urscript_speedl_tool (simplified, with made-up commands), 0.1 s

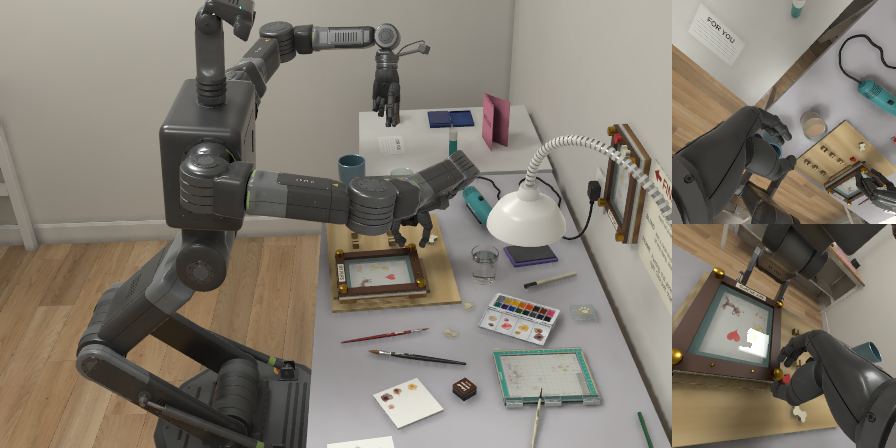R 124 1054 1606, 0 100 1, -96 0 29, 32, tips 15 23 124, 24 70 125, 6 70 126, -10 41 66, -22 39 60. L 99 915 2007, -12 47 -88, -6 -88 -46, 23, tips 15 -27 124, 24 -66 125, 6 -66 125, -10 -40 66, -21 -39 59. Base. Camera 1117, -3 53 85, 100 5 0

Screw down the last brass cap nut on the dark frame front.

right: speedl(in_tool([0.001, -0.002, 0.015, -0.01, 0.00, -1.90]), a=5)
right: rq_move(197)
right: set_thumb([0.000, 0.000, 0.000])
right: set_index([0.000, 0.000, 0.000])
right: set_middle([0.000, 0.000, 0.000])
right: set_ring([0.000, 0.000, 0.000])
right: set_little([0.000, 0.000, 0.000])
left: speedl(in_tool([0.000, 0.000, 0.000, 0.00, 0.00, 0.00]), a=5)
left: rq_move(193)
left: set_thumb([0.000, 0.000, 0.000])
left: set_index([0.000, 0.000, 0.000])
left: set_middle([0.000, 0.000, 0.000])
left: set_ring([0.000, 0.000, 0.000])
left: set_little([0.000, 0.000, 0.000])
set_base([0.000, 0.000, 0.00])
